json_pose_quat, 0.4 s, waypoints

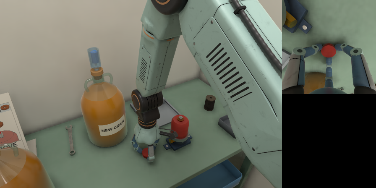R 414 0 15, 1 0 -100, -23 97 0, 40, tips 0 -29 147, 23 14 147, -24 14 147. Base. Camera 1 236 622, 72 -38 -58, -49 -87 -3
{"arm": {"position": [0.414, 0.000, 0.015], "rotation": [0.006, -0.116, 0.993, 0.001], "gripper": 0.040, "thumb": [0.000, -0.029, 0.147], "index": [0.023, 0.014, 0.147], "middle": [-0.024, 0.014, 0.147]}, "base": [0.000, 0.000, 0.000]}

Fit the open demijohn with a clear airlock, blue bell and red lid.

{"arm": {"position": [0.414, 0.000, 0.018], "gripper": 0.022, "thumb": [0.000, -0.016, 0.142], "index": [0.009, 0.005, 0.140], "middle": [-0.008, 0.004, 0.140]}}
